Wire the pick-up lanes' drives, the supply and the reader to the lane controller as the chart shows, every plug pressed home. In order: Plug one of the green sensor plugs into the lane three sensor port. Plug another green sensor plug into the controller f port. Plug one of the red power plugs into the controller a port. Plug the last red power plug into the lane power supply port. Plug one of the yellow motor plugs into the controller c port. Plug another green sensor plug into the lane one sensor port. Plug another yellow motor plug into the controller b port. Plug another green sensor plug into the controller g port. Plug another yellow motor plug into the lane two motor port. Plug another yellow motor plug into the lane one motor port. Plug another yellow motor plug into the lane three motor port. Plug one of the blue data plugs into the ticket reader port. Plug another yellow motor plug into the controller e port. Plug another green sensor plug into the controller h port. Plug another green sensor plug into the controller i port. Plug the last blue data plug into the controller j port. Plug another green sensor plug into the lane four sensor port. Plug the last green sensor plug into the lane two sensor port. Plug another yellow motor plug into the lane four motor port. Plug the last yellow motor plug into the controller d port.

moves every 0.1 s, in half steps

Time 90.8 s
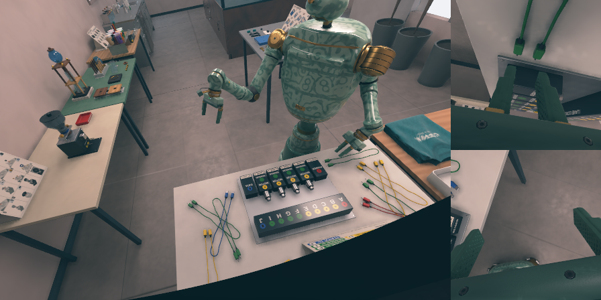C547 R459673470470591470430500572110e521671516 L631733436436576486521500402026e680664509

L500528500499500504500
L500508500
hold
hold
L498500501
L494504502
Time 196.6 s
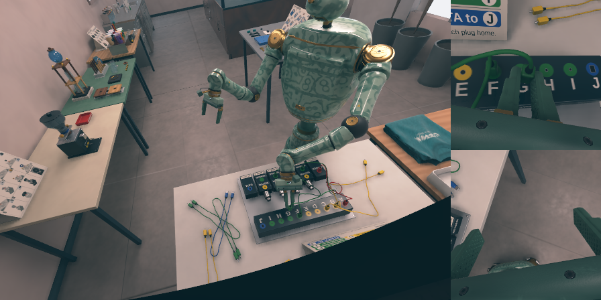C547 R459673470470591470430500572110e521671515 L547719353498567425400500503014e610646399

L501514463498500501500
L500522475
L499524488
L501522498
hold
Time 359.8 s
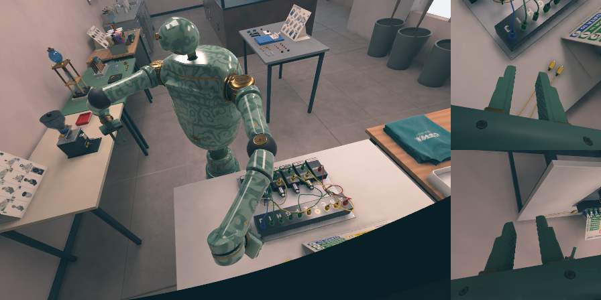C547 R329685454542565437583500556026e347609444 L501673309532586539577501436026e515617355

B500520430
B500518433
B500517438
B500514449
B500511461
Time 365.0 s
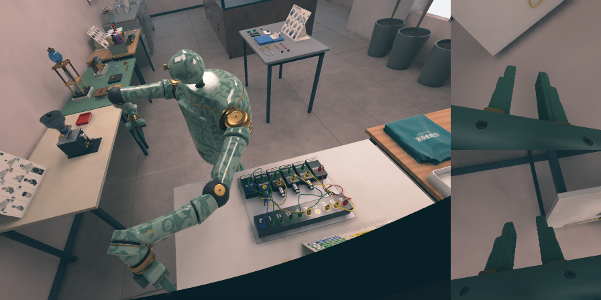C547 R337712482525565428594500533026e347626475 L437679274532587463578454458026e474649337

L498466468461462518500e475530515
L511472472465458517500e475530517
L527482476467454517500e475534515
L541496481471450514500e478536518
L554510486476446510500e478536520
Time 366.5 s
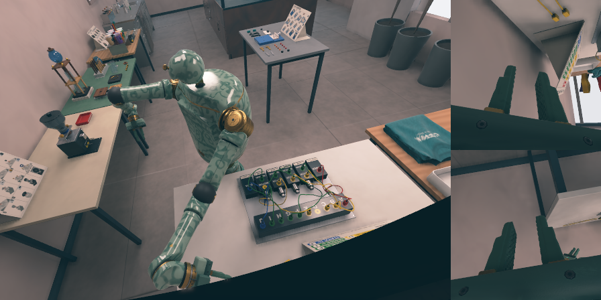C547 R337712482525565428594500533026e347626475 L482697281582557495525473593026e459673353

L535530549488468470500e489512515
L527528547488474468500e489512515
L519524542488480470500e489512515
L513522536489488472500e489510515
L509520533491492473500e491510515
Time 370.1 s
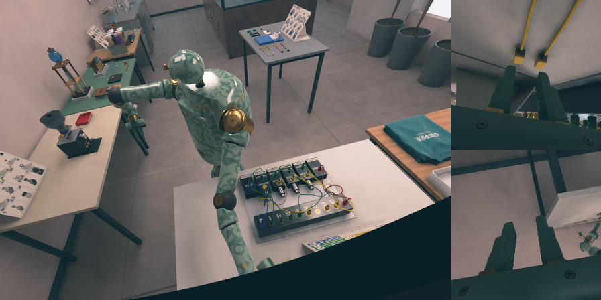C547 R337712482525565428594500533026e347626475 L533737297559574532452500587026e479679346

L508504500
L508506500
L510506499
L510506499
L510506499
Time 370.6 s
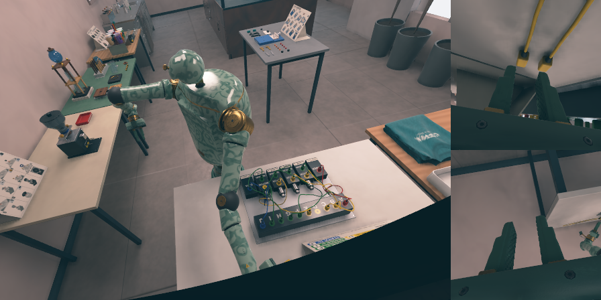C547 R337712482525565428594500533026e347626475 L535739296558575532452500587026e482679346

L508506500
L508506500
L509508502
L509508502
L508508500
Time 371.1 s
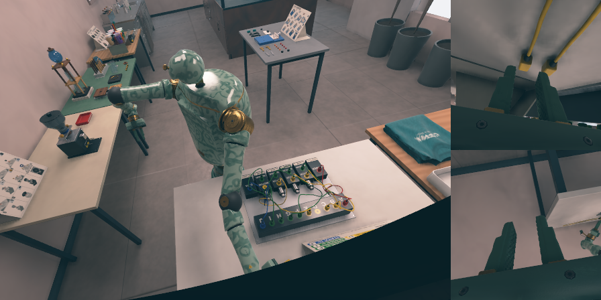C547 R337712482525565428594500533026e347626475 L537741297559574532452500587026e484680345

L507508502
L507508502
L507508502
L507508502
L505508503
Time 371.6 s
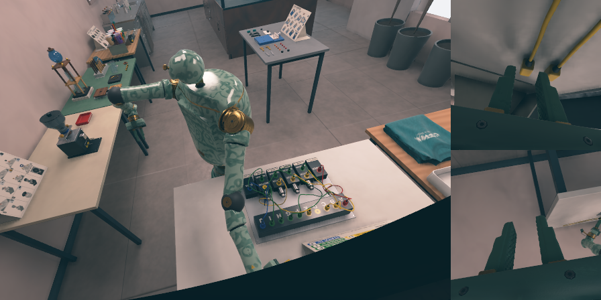C547 R337712482525565428594500533026e347626475 L539744297559574532452500588026e487680345

L505506503
L505506503
L505506503
L503506503
L502506501
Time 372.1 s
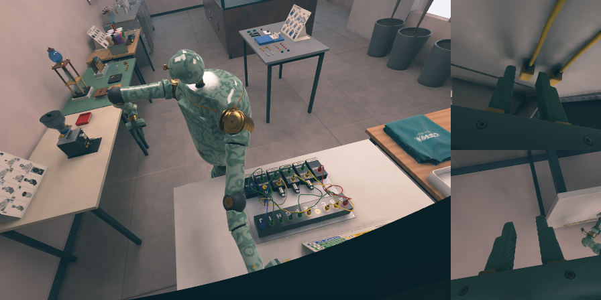C547 R337712482525565428594500533026e347626475 L540746298559574532452500588026e488681346

L504506501
L505504503
L502502501
hold
hold
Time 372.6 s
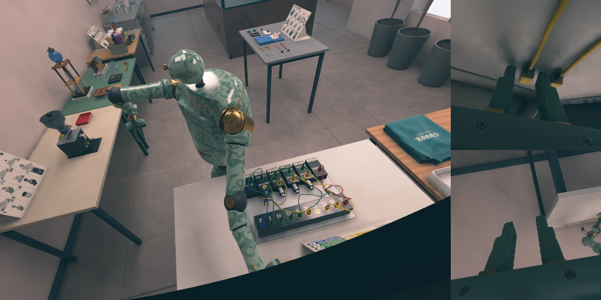C547 R337712482525565428594500533026e347626475 L541747298559574532452500588026e489682346

L500498500500500500474
hold
hold
hold
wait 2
L501464502499504504500
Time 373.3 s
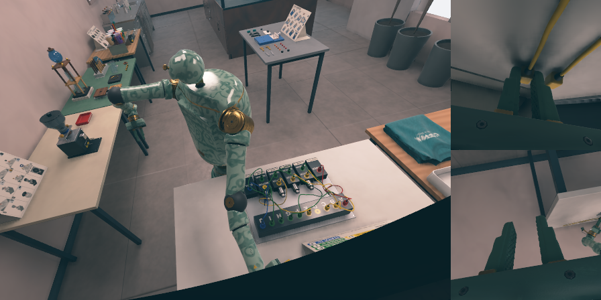C547 R337712482525565428594500533026e347626475 L541746298558575532452500588014e489682346

L500426506496508509500e424488509
L498410517493514514500e408478514
L499408527491520521500
L499404535491524527500
R502498499 L498398542492528533500
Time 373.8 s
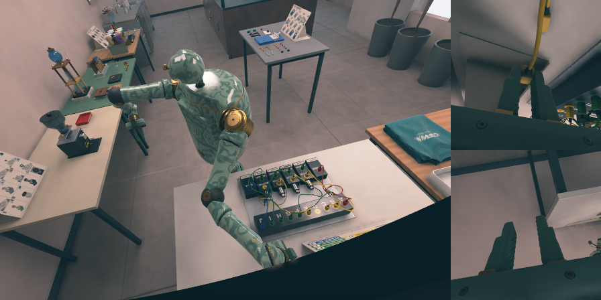C547 R337712482525565428594500533026e347626475 L540721304546588515469500595014e467676349

L498398546493530537500
L498402548494532539500
L498410554496532538500
L498418563498532540500
L497432575501534543500
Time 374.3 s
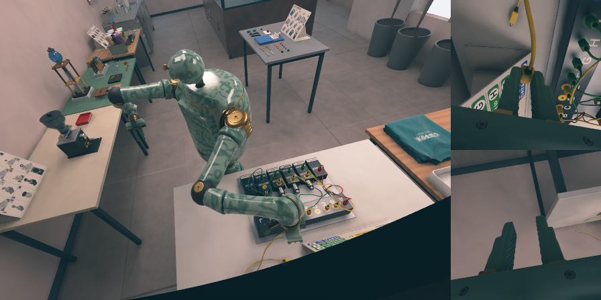C547 R337712482525565428594500533026e347626475 L539696319513599499500501600014e463655343

L496452586505534542500
L496470594507532542500
L495484599509532541500
L496496602513534540500
L496506604515534542500
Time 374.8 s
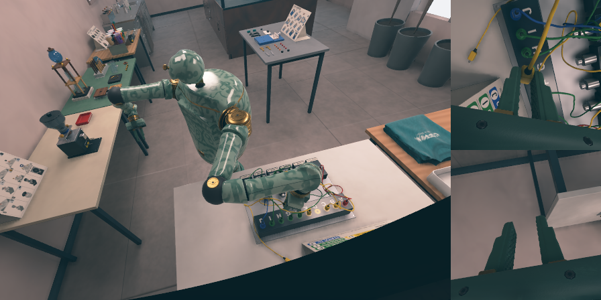C547 R337712482525565428594500533026e347626475 L538691346476597508531500595014e477641336

L494518603517534541500
L495532600518534539500
L496552596522534536500
L496570588523534533500
L496580582525532531500e524602521
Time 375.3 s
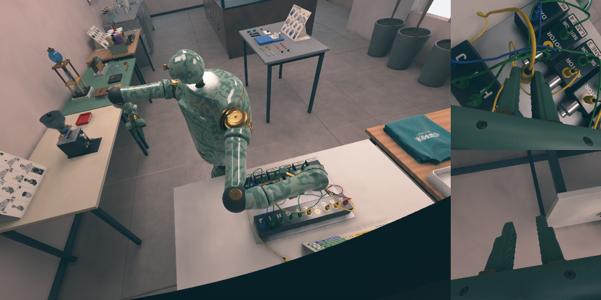C547 R337712482525565428594500533026e347626475 L536705371452580535559500580014e491655335

L497586575524530529500e512606530
L494582564520524522500
L489570546514516513500
L491546529508510506500
L495520514
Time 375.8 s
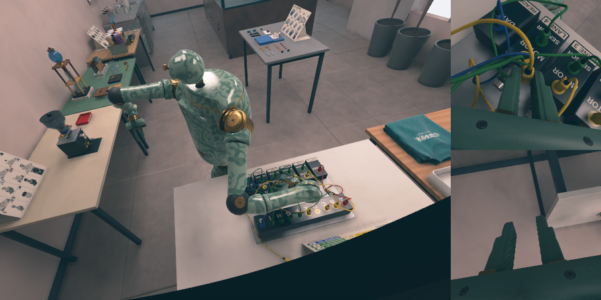C547 R337712482525565428594500533026e347626475 L534723384448566554572500569014e492676342

hold
hold
hold
hold
L501476498
L501454498
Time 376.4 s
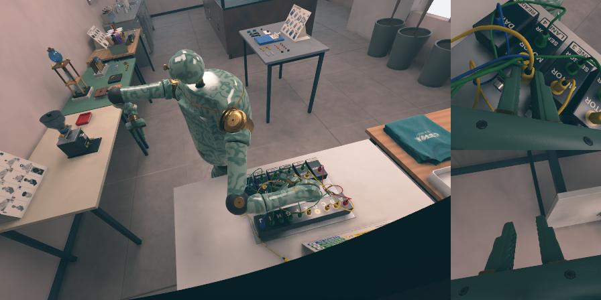C547 R337712482525565428594500533026e347626475 L534719384449567554572500569014e491676342

L495448505
L487456514
L474474527
L466492536
L466508536
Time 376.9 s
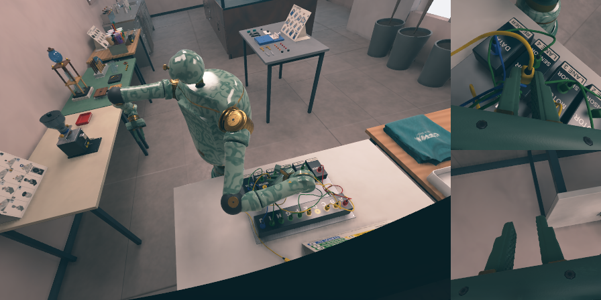C547 R337712482525565428594500533026e347626475 L528712390448567554572500569014e487674342

L471522530
L484540519
L496550507e494524516
L501552502
L502548499
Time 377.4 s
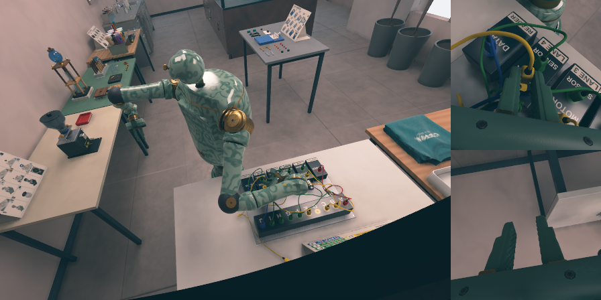C547 R337712482525565428594500533026e347626475 L525724393448566554572500569014e483680346

L502540499
L500530500
L500516500
hold
hold
hold
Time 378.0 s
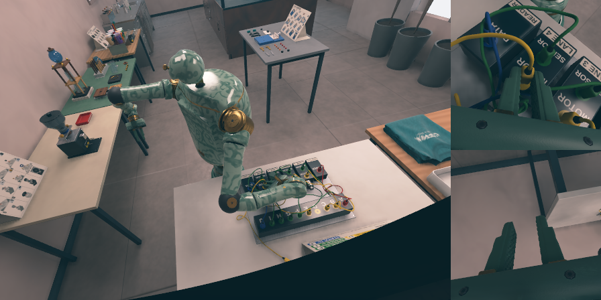C547 R337712482525565428594500533026e347626475 L525730393448567554572500569014e483682347

L500504500
L500508500
L501510502
L501512502
L501512502
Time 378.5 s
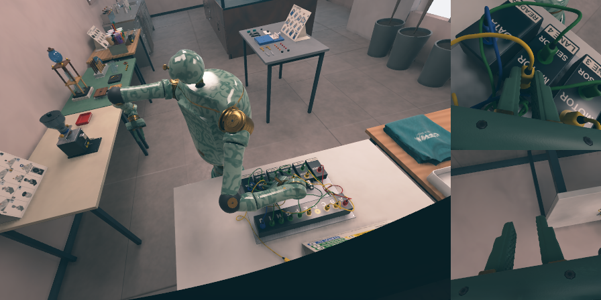C547 R337712482525565428594500533026e347626475 L525732393448566554572500569014e484683348

L501512502
L501514502
L501514502
L501512502
L501514502
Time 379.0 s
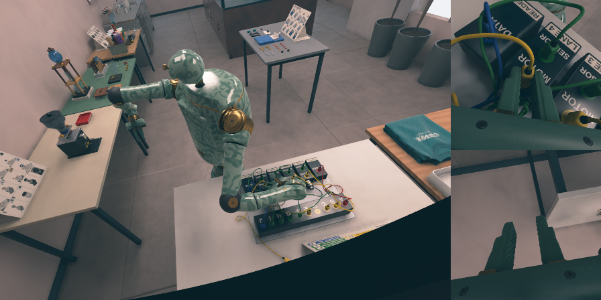C547 R337712482525565428594500533026e347626475 L525733393448566554572500569014e484683348

L502500499500500500500
hold
hold
hold
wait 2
L501500502499500498514
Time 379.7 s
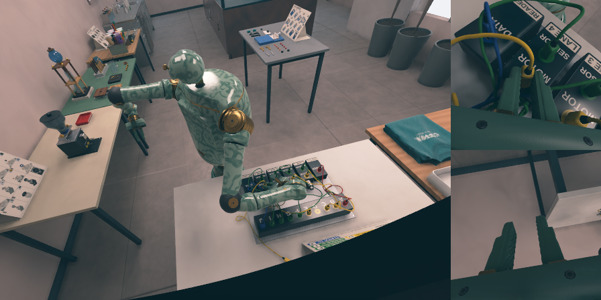C547 R337712482525565428594500533026e347626475 L525733393447566554572500570014e484683348

L501500502499500498512
hold
hold
L501496498
L516474483
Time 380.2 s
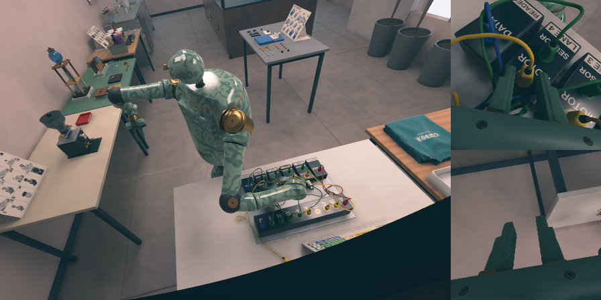C547 R337712482525565428594500533026e347626475 L525732392448566554572500570026e484683348

L531446467498500499500
L525422454489498490500
L511404448478496479500
L502398437470494471500
L498408428467492467500e456424481
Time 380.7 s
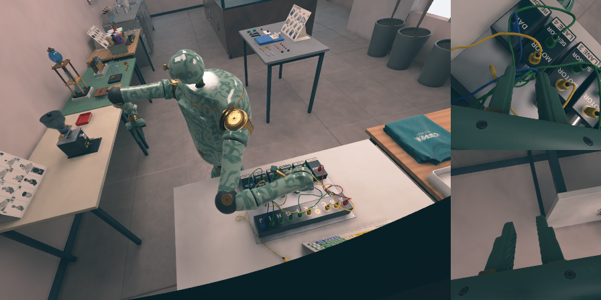C547 R337712482525565428594500533026e347626475 L530708378460583539569500572026e483668340

L496424414466492463500
L498444403466492463500
L498464397465492462500
L498480391463490460500
L499500393465492462500
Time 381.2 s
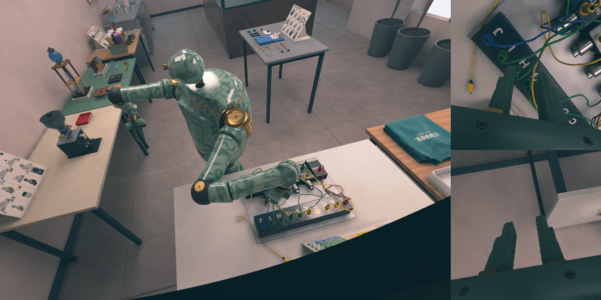C547 R337712482525565428594500533026e347626475 L529697350493600506563499578026e464653342

L499516393465492460500
L500538397466492457500e429570570
L501558407466492457500
L502580419466492457500
L501592434468492457500
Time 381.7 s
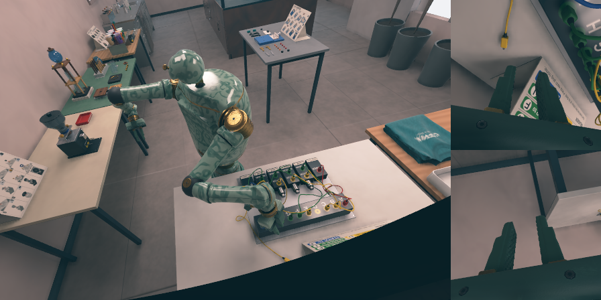C547 R337712482525565428594500533026e347626475 L530712325533592478556499583026e447672362

L502602444470492458500
L504602451474494463500
L507592465480496472500
L509576479487498481500
L506548490491500488500
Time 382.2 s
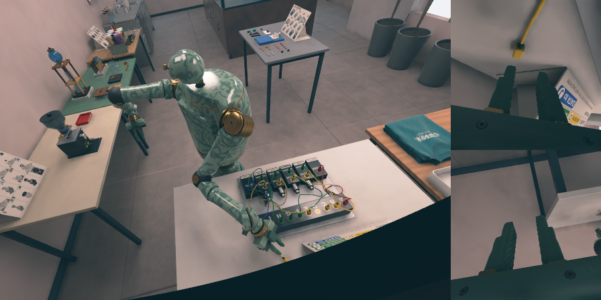C547 R337712482525565428594500533026e347626475 L531735315558574466551499586026e449694385

hold
hold
hold
hold
L501502498
L503504495
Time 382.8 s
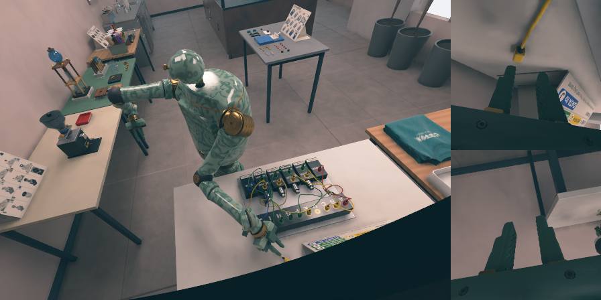C547 R337712482525565428594500533026e347626475 L531736314558573465552500586026e450696387

L505506495500502500500
L506506492
L506506492500504500500
L504506493
L504506493501502502500
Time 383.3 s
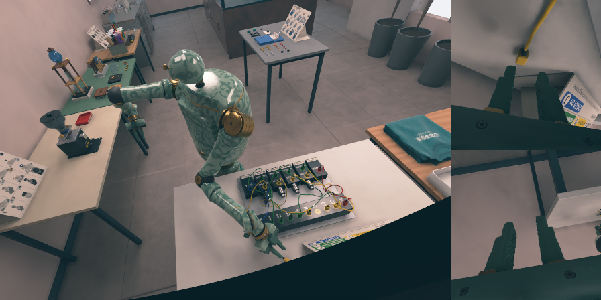C547 R337712482525565428594500533026e347626475 L533738312558573464553500585026e452697386

L504506493501504502500
L505508495
L507508494500502500500
L506506492500502500500
L504506493500504500500
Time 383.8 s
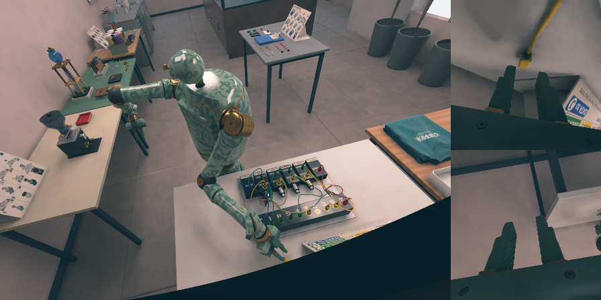C547 R337712482525565428594500533026e347626475 L534740310556574463555500583026e454698385

L505508495
L505508497500502500500
L505508497
L505508495500502500500
L505508495
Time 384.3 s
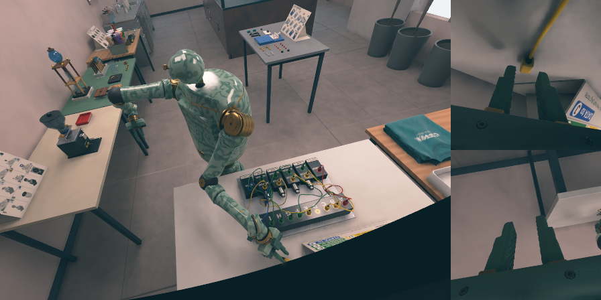C547 R337712482525565428594500533026e347626475 L535743309555574461557500582026e457700384

L505508497
L505508497
L503506497
L504506499
L504506499
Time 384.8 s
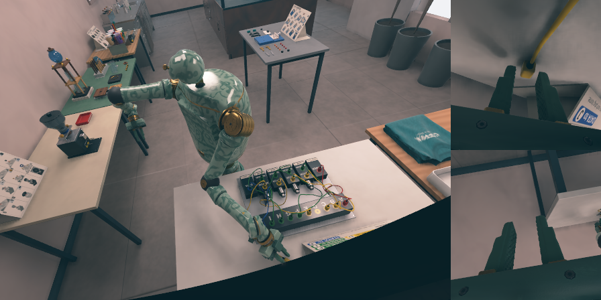C547 R337712482525565428594500533026e347626475 L536745308555574461558500582026e458701384

L504506499
L506506498
L505506497
hold
hold
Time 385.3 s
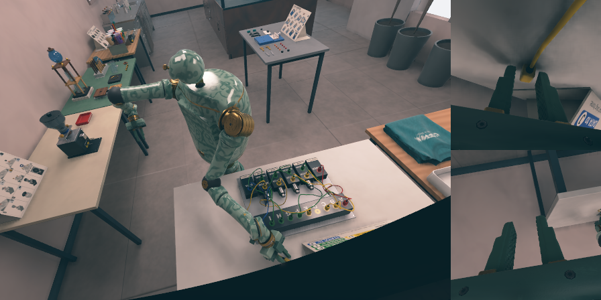C547 R337712482525565428594500533026e347626475 L537746307555574461558500582026e459701383

L501500502500500500474
hold
hold
L500500500
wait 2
L499464502501496504500
